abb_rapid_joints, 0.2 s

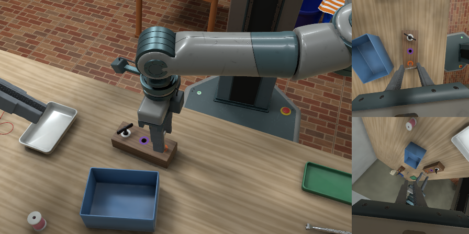R joints 69 47 -52 47 -55 98 -115, 706 -371 238, -1 87 -49, -89 -23 -40, 17. L joints 78 -7 -88 69 -102 89 -15, 598 -165 80, 0 1 -100, -100 3 0, 44. Torso joints 724. Camera 1036 -18 774, -58 -15 -80, -27 96 1
T_ROB_R: MoveAbsJ [69.3,46.5,-52.0,47.4,-55.0,98.0,-114.7], vmax, fine, tool0;
T_ROB_R: g_MoveTo 17.5;
T_ROB_L: MoveAbsJ [78.4,-7.1,-88.3,69.5,-102.4,89.4,-14.9], vmax, fine, tool0;
T_ROB_L: g_MoveTo 44.0;
Set_torso [724.0];

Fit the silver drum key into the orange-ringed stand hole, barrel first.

T_ROB_L: MoveAbsJ [77.7,-7.1,-88.8,69.1,-102.8,88.7,-15.2], vmax, fine, tool0;
T_ROB_L: g_MoveTo 34.0;
